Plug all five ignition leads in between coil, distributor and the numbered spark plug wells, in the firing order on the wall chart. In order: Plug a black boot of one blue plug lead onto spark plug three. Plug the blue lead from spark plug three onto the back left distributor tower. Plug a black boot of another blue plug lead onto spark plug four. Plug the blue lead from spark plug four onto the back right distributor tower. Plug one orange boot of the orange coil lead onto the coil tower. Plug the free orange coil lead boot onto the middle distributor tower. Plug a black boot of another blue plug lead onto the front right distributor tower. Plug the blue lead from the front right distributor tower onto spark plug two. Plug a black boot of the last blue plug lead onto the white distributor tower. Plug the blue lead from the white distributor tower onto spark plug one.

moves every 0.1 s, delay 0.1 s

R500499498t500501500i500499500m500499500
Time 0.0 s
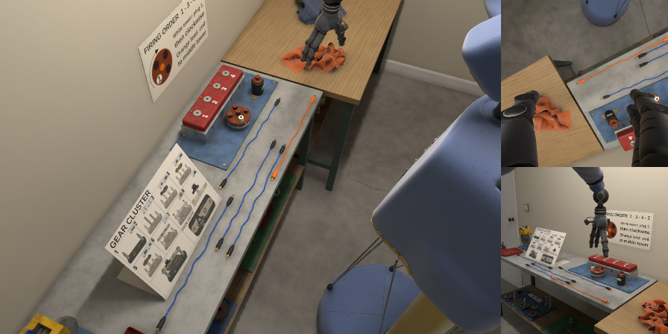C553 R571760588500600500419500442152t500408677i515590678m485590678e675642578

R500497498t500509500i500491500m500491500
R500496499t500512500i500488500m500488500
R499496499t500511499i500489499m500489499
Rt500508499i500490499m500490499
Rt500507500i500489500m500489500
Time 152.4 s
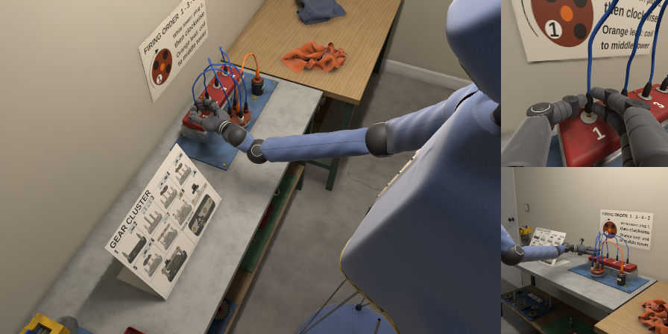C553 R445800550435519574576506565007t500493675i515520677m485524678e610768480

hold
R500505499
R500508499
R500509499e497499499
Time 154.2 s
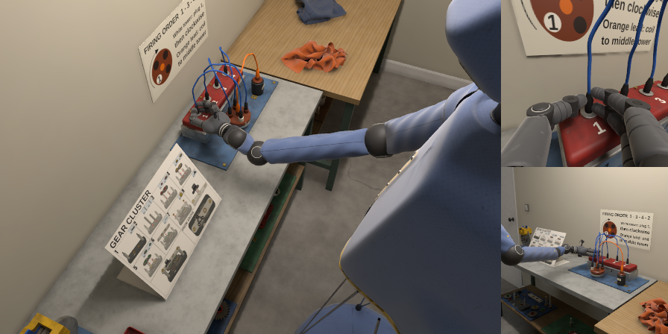C553 R445803550435519574576506565007t500492675i515520677m485524678e610768480

Rt500477502i500510501m500506501
Rt500476503i500511501m500507501
Rt500488501i500507501m500506501
Rt500497500i500502500m500503500
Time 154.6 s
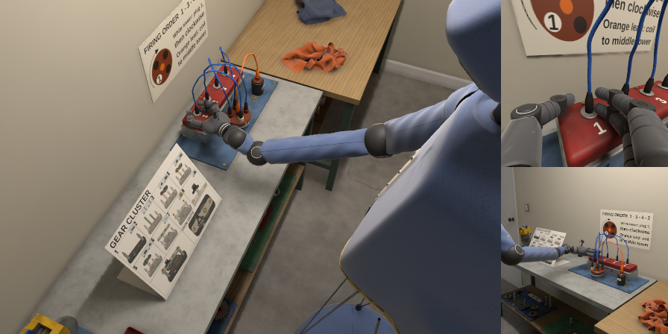C553 R444803550435519573576506565039t500468677i515529678m485530678e610768480

R502497498t500501500m500501500
R504496495m500499500
R508492491
R511488487500501500500e512502502
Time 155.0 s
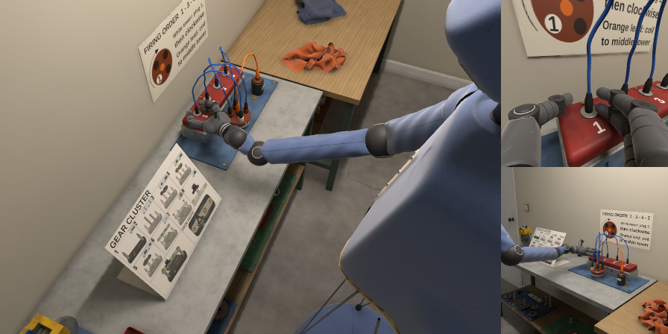C553 R446802549435519573576506565039t500469677i515530678m485530678e612769480

R517482481499501499500e517502503
R522477476499502498500e521503501
R528472473498502497500e525504500
R531469468496502497500t500499500i500501500m500501500e525504499
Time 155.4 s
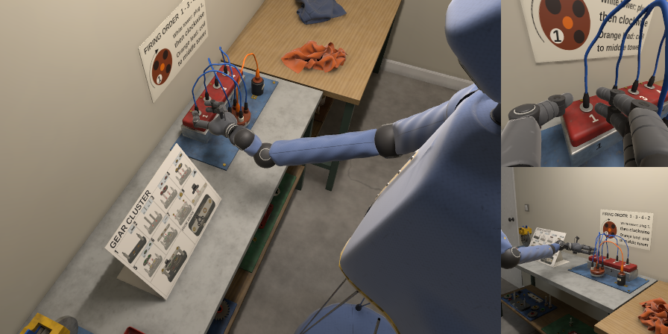C553 R454795541437522574577506564038t500469677i515530678m485530678e618769481

R533467467495502496500t500491500i500509500m500509500e526503500
R533468465494500495500t500489500i500511500m500511500e526502501
R531471468494499495500e525500503
R527474472494498496500e522498504
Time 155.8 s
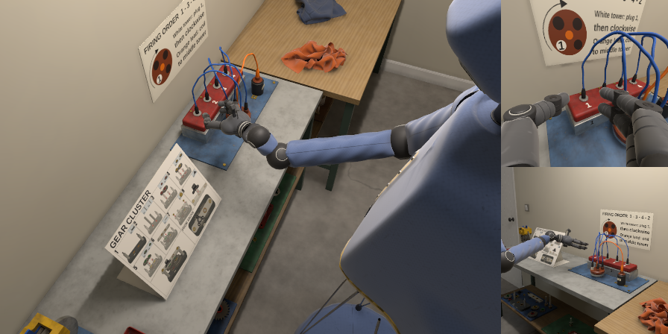C553 R469781526439533572577506563057t500459677i515539678m485539678e632771481

R521480478496498496500e517498504
R514486485497498497500
R507491491
hold
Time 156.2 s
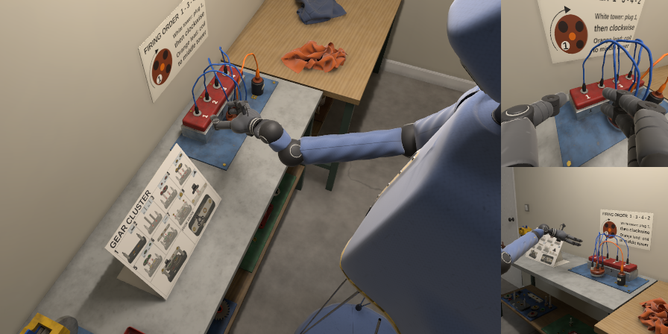C553 R476776520438539568576507565060t500458677i515541678m485541678e638770482

hold
hold
R501498498t500499500i500501500m500501500
R506497496t500491500i500509500m500509500
R513496493t500490500i500510500m500510500
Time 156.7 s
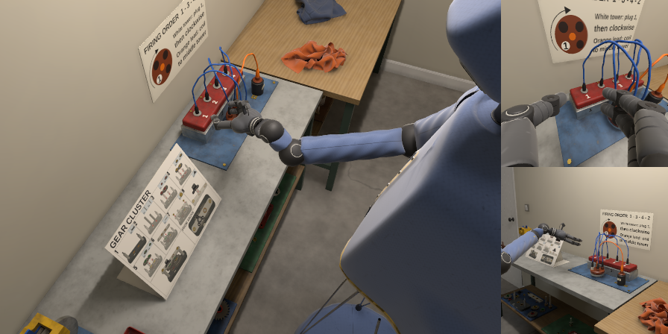C553 R476775519438539568576506565061t500458677i515541678m485541678e638770482

R523494488e520499501
R532491483e526498501
R542488479e533499499
R547488477e536500495
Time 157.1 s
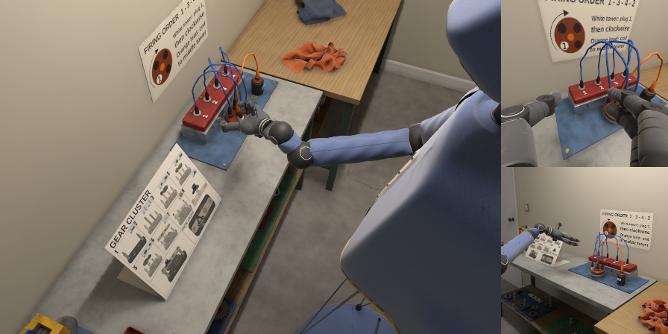C553 R487773514438539568575507565079t500448677i515550678m485550678e648770481

R545488478e534501493
R538490481e528501492
R527493487e520501494
R517495491e513500496
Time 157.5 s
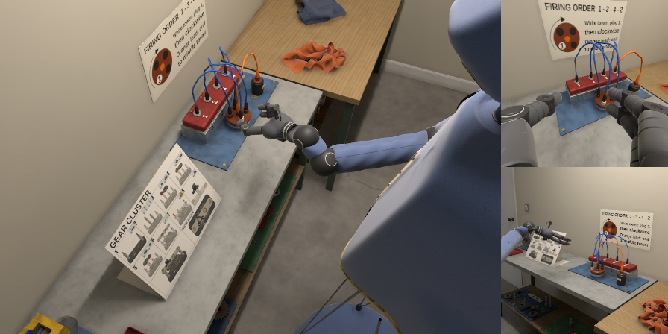C553 R503769507438539568575507566080t500448677i515550678m485550678e658770479

R508497495
hold
hold
hold
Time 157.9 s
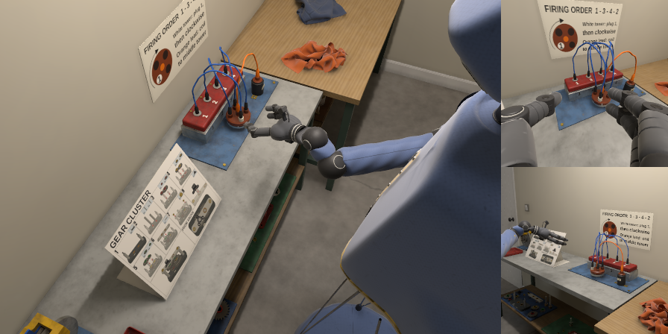C553 R508768505438539568576507565080t500448677i515550678m485550678e661771477

hold
hold
hold
hold
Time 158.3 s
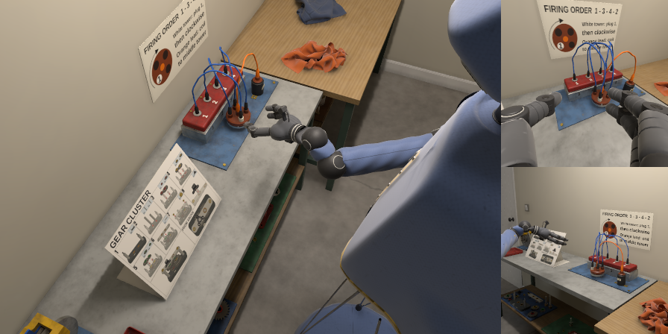C553 R508768505438539568576506565080t500448677i515550678m485550678e661771477

hold
hold
hold
hold
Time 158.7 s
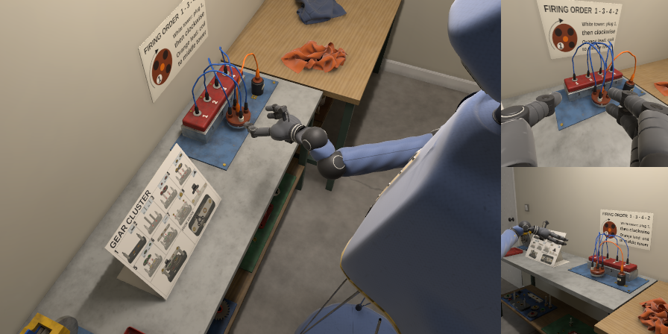C553 R508768505438539568576506565080t500448677i515550678m485550678e661771477

done
